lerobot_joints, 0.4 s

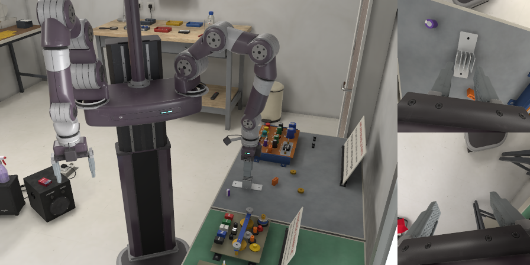R joints 16 18 27 125 0 11 -16, 321 -260 245, 0 0 -100, 0 100 0, 94. L joints 48 46 41 107 0 -13 11, 223 372 80, 0 0 -100, -86 51 0, 40. Torso joints 916. Base. Camera 1402 -136 938, -85 22 -47, 26 97 -1
{"right_j1.pos": 15.5, "right_j2.pos": 18.0, "right_j3.pos": 26.8, "right_j4.pos": 124.5, "right_j5.pos": 0.1, "right_j6.pos": 10.7, "right_j7.pos": -15.7, "right_grip.pos": 100, "left_j1.pos": 48.4, "left_j2.pos": 45.7, "left_j3.pos": 40.6, "left_j4.pos": 107.2, "left_j5.pos": -0.1, "left_j6.pos": -13.4, "left_j7.pos": 11.2, "left_grip.pos": 43, "t1.pos": 915.5, "forward.pos": 0.0, "left.pos": 0.0, "turn_left.pos": 0.0}

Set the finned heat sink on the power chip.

{"right_j1.pos": 15.5, "right_j2.pos": 18.0, "right_j3.pos": 26.8, "right_j4.pos": 124.5, "right_j5.pos": 0.1, "right_j6.pos": 10.7, "right_j7.pos": -15.6, "right_grip.pos": 100, "left_j1.pos": 48.6, "left_j2.pos": 46.8, "left_j3.pos": 40.8, "left_j4.pos": 106.2, "left_j5.pos": 0.0, "left_j6.pos": -13.7, "left_j7.pos": 10.4, "left_grip.pos": 60, "t1.pos": 915.5, "forward.pos": 0.0, "left.pos": -0.1, "turn_left.pos": 0.0}
